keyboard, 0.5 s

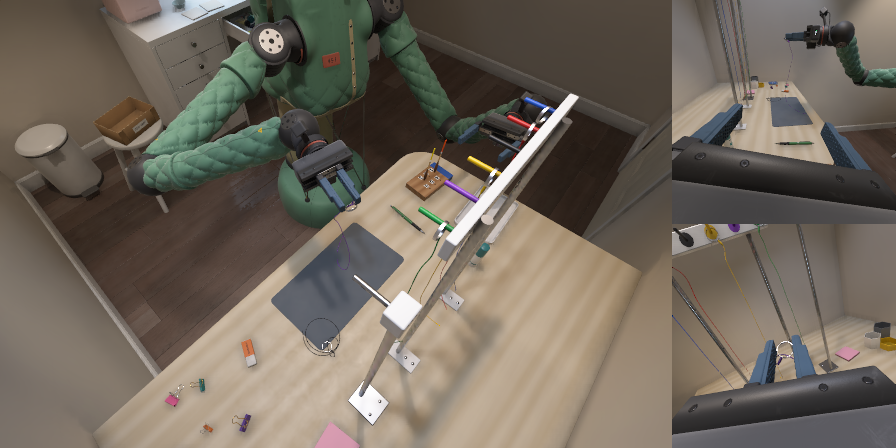R 22 485 374, 48 4 -87, -87 12 -48, 23. L 383 612 647, -77 7 -63, -61 21 76, 110. Camera 1590, 0 83 55, 100 0 0

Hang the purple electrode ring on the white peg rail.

R> d21 r117 s30 k12 q8 l5 x23
